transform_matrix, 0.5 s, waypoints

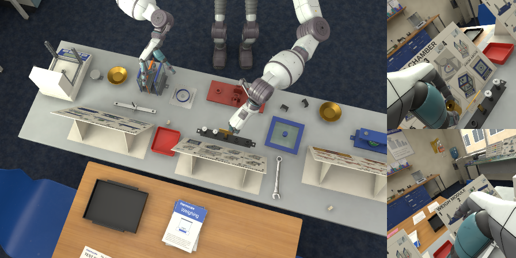R 751 -368 323, 74 35 -58, 43 -90 0, 83, tips 21 -14 152, 22 125 154, 8 55 93. L 935 -3 188, -1 0 -100, -79 61 1, 9, tips 21 -38 152, 24 -79 154, 9 -56 78. Base. Camera 1587 -79 1933, -34 -7 -94, -4 100 -6
right matrix: 0.519 0.429 0.739 0.751 0.250 -0.903 0.348 -0.368 0.817 0.004 -0.576 0.323; gripper: 0.083; thumb: 0.021 -0.014 0.152; index: 0.022 0.125 0.154; middle: 0.008 0.055 0.093
left matrix: -0.607 -0.795 -0.006 0.935 -0.795 0.607 0.002 -0.003 0.002 0.006 -1.000 0.188; gripper: 0.009; thumb: 0.021 -0.038 0.152; index: 0.024 -0.079 0.154; middle: 0.009 -0.056 0.078
base: 0.000 0.000 0.000

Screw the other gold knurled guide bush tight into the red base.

right matrix: 0.519 0.428 0.740 0.751 0.250 -0.904 0.348 -0.368 0.817 0.005 -0.576 0.323; index: 0.022 0.130 0.153
left matrix: -0.286 -0.958 -0.012 0.824 -0.958 0.286 0.009 -0.044 -0.005 0.014 -1.000 0.159; gripper: 0.000; thumb: 0.025 -0.055 0.147; index: 0.026 -0.062 0.149
